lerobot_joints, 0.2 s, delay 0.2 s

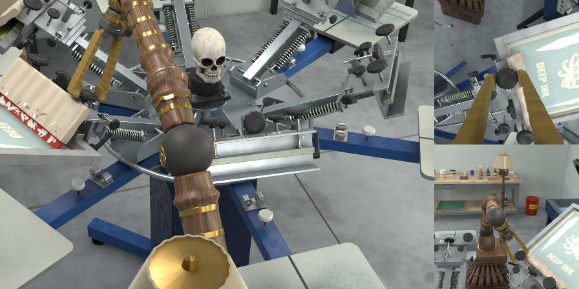R joints -1 39 38 29 112 -7, 966 153 1337, -19 45 -87, -23 85 48, 63. Camera -746 409 2499, 73 -28 -62, -33 -94 4
{"j1.pos": -0.6, "j2.pos": 39.2, "j3.pos": 38.2, "j4.pos": 29.0, "j5.pos": 111.6, "j6.pos": -6.6, "grip.pos": 45}

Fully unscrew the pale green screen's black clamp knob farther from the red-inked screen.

{"j1.pos": -0.6, "j2.pos": 39.2, "j3.pos": 37.9, "j4.pos": 28.8, "j5.pos": 111.7, "j6.pos": -47.5, "grip.pos": 39}
